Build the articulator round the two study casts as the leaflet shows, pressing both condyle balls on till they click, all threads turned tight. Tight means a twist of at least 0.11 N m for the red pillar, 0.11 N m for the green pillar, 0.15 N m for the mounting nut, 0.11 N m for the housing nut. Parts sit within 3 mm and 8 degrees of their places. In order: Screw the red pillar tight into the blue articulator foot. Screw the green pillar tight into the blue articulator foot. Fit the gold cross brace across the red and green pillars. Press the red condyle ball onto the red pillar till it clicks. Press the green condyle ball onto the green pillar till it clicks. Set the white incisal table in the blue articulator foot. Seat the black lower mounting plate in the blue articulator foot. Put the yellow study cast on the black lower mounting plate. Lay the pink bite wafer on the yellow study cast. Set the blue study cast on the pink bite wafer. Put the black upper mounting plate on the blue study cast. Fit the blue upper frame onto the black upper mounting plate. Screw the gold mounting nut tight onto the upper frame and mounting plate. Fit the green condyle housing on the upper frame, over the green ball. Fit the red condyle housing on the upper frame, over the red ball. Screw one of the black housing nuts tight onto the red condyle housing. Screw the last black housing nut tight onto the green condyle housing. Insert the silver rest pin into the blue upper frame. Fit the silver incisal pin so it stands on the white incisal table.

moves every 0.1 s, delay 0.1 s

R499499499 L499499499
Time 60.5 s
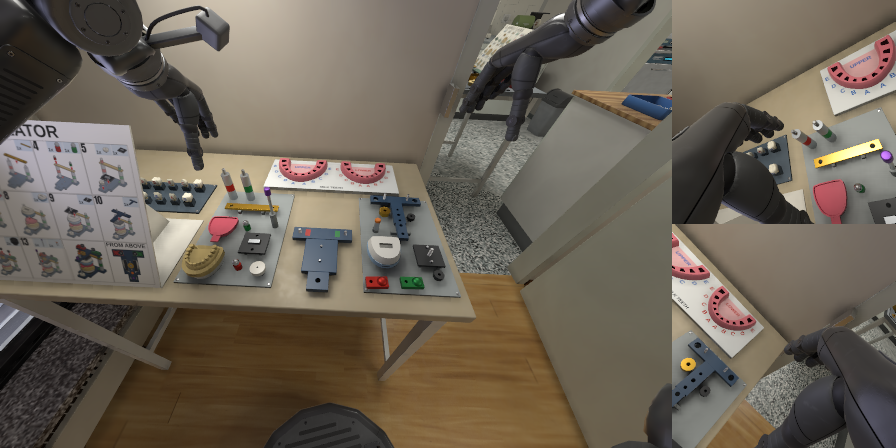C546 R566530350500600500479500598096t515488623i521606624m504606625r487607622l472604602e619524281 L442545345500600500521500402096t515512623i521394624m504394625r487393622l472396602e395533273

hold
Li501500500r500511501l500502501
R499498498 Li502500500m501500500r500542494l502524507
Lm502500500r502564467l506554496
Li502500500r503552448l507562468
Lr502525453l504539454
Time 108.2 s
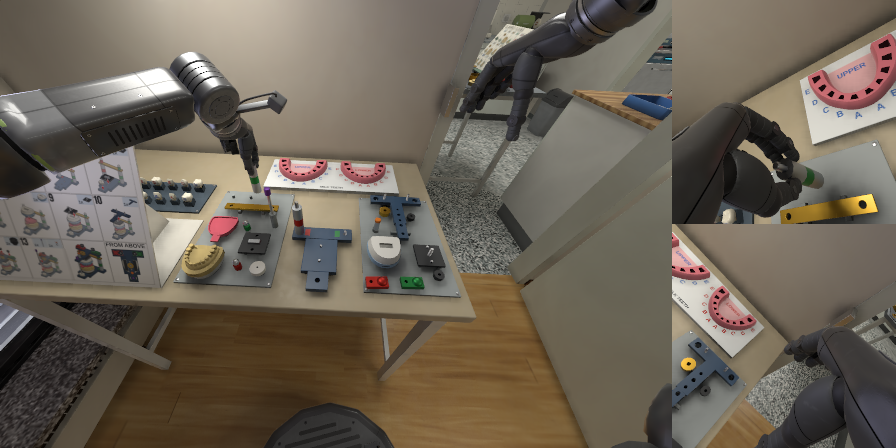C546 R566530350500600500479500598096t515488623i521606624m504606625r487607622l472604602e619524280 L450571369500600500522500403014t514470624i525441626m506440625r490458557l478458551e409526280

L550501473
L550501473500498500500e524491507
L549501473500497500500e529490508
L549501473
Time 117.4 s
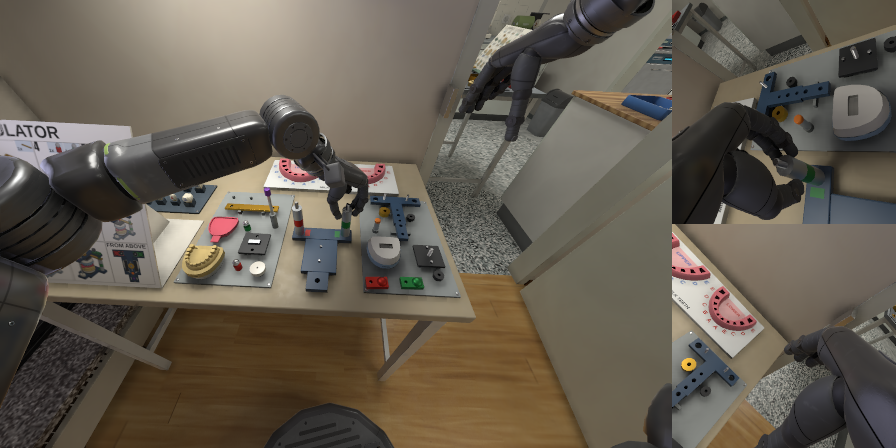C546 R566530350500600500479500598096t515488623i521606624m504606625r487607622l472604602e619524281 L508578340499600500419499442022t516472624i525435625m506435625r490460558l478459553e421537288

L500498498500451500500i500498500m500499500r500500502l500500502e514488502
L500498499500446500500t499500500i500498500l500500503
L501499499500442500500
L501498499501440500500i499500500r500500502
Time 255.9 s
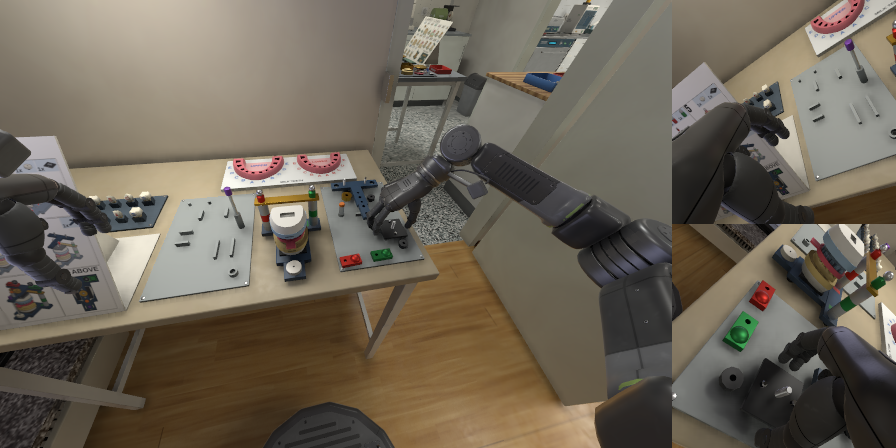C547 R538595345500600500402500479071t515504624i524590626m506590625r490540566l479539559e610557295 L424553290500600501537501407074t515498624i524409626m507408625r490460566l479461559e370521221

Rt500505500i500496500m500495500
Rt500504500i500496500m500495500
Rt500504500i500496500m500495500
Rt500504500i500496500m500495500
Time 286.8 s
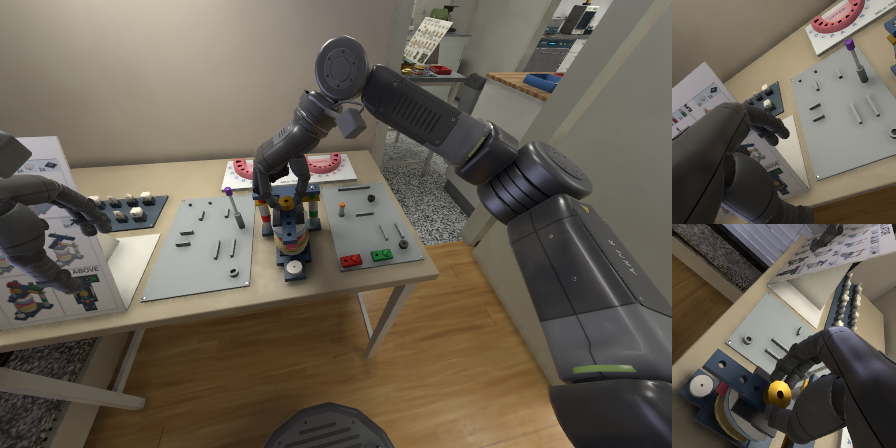C547 R479563329500600500404500474021t515527624i524562626m506564625r490543556l478542551e570540315 L424553290500600501537501407074t515498624i524409626m507408625r490460566l479461559e371521221

hold
R501500499500521500500
R501499499500542500500e524483493
R501499499500553500500
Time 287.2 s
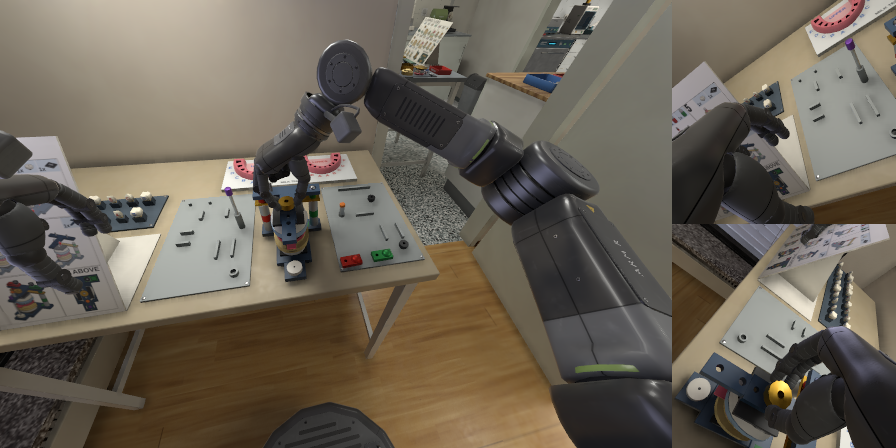C547 R479563329500600500400500490021t514527624i524562626m506564625r490543556l478542551e572540314 L424553290500600500537500407074t515498624i524409626m507408625r490460566l479461559e371521221

R501499499500554500500
R500500499500554500500
R501500499501555500500
R501500499501557500500e475468497
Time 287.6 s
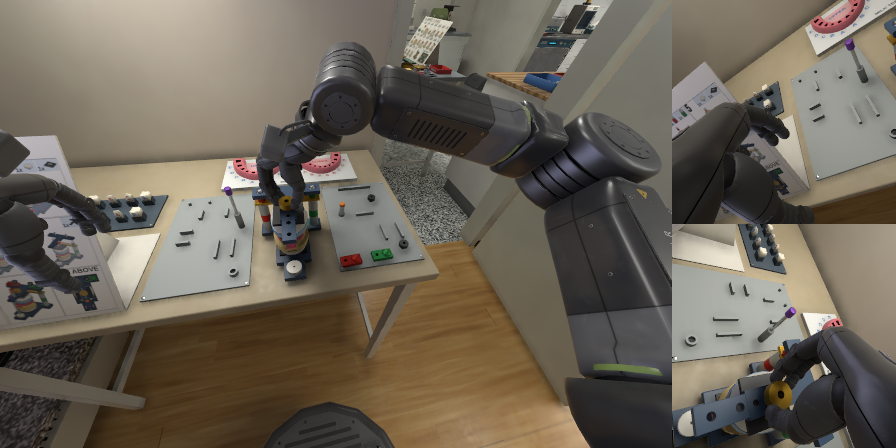C547 R479563329501600499414501551021t514527624i524562626m506565625r490543556l478542551e577530312 L424553290500600501537501407074t515498624i524409626m507408625r490460566l479461559e370521221

R500500499501558500500t503513496m500493497
R500499499500561500500
R500499499500561500500
R501499499500561499500e444475491
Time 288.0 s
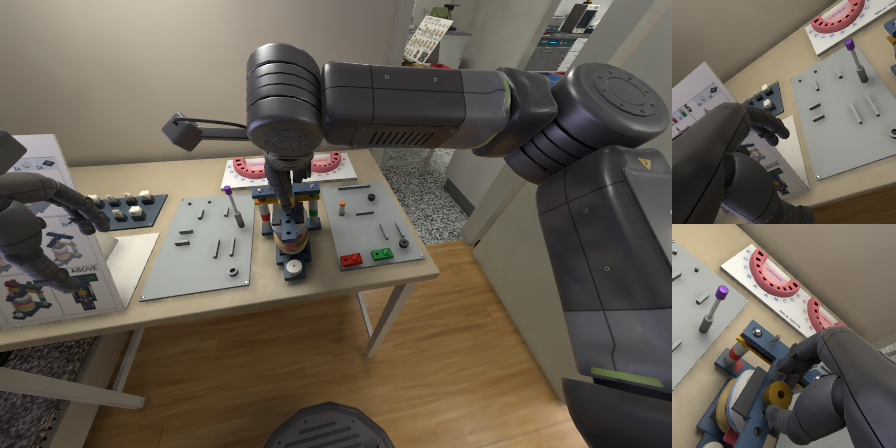C547 R479563329499600499485501599021t514527624i524562626m506564625r490543556l478542551e565519311 L424553290500600501537501407074t515498624i524409626m507408625r490460566l479461559e371521221

R501500498500561499500e442464481
R501499498500562498500e441458471
R501499499501562499500
R501499499501553499500t502508499i499495499m500496499e457507493
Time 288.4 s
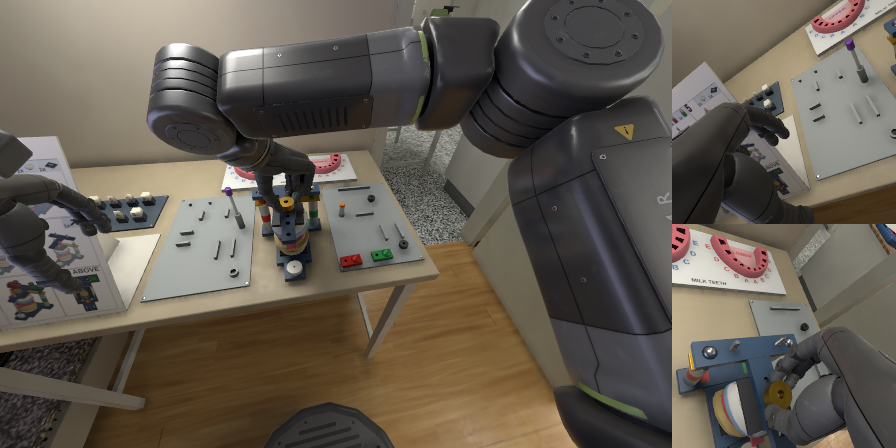C546 R479563330500600499563500578021t515527624i524562626m506564625r490543556l478542551e544507305 L424553290500600500537501407074t515498624i524409626m507408625r490460566l479461559e371521221

R501499499500530500500t500501500i500499500m500499500
Rt500499500i500501500m500501500
R501499498t500499500i500502500m500502500
R501499497500491500500t500499500i500502500m500502500
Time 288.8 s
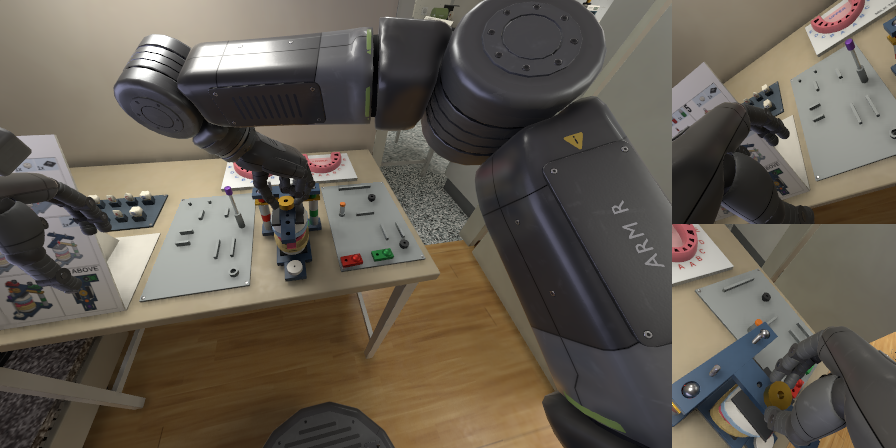C547 R479563330500600500587500550024t514525624i524563626m506566625r490543556l478542551e534508302 L424553290500600500537500407074t515498624i524409626m507408625r490460566l479461559e371521221

R500499497500470500500t500498500i500502500m500502500e518486497
R501499498500451500500t500499500e535482498
R503499498500441500500t500501500
R503499499500440500500i499500499
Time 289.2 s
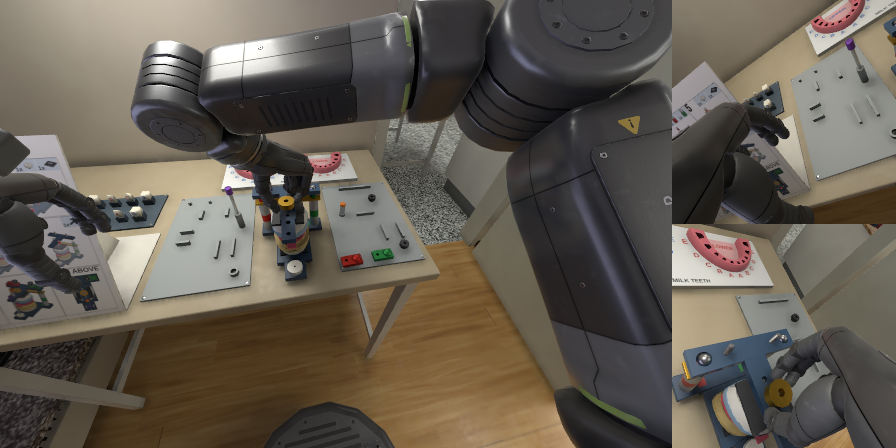C547 R479563329500600500556500583028t514524624i525566626m506568625r490543556l478542551e541504302 L424553290500600501537501407074t515498624i524409626m507408625r490460566l479461559e371521222

R502499499500440500500
R501499499500440500500i499499499
R501499499500440501500
R502499499499442501500i500498500e547527506
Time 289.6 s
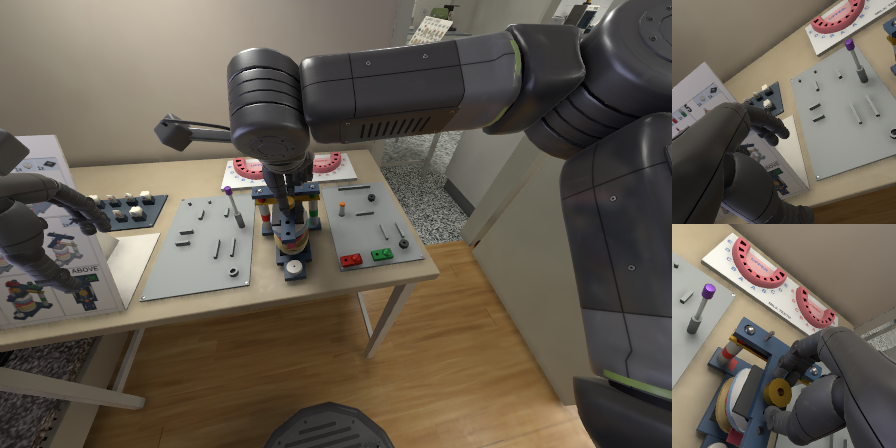C547 R479563329501600500478500597027t515526624i524567625m506568625r490543556l478542551e561507306 L424553290500600501537501407074t515498624i524409626m507408625r490460566l479461559e371521221

R502499500500444501500
R502498500500446501500
R502499500500448501500
R501499501499449500500r500499502l500499502e504539511
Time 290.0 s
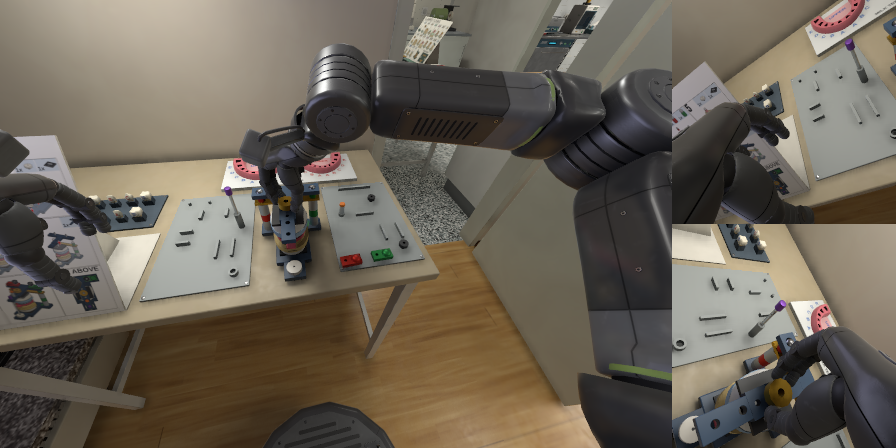C547 R479563329501600501417500555027t515526624i524567626m506568625r490543556l478542551e577519308 L424553290500600501537501407074t515498624i524409626m507408625r490460566l479461559e370521221

R501499501499448500500t500504500m500496500r500498510l501497509e490549515
R501500500499446500500i500499499
R502500500499455501500t500499500m500496500
R501499499500474501500t500503500i500498500m500499500
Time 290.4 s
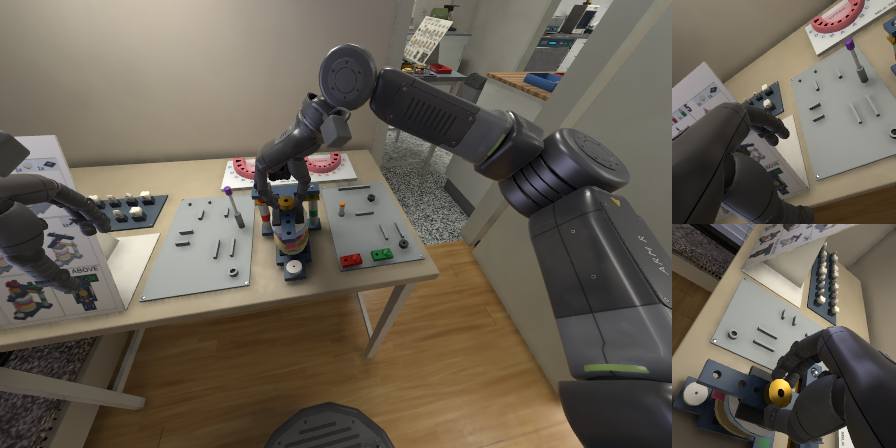C547 R479563329501600500401501488024t515527625i524566625m506566625r490540565l479539559e575535313 L424553290500600501537501407074t515498624i524409626m507408625r490460566l479461559e370521221

R501499499500501500500t500509498i499495499m500498499r500500499l500500499
R502499498500529500500t501514497i499493499m500497499r500500497l501500497
R502499498500547500500t501510498i499495499
R501499498500554500500t502511497i499493498m500495498r500500497l501501497
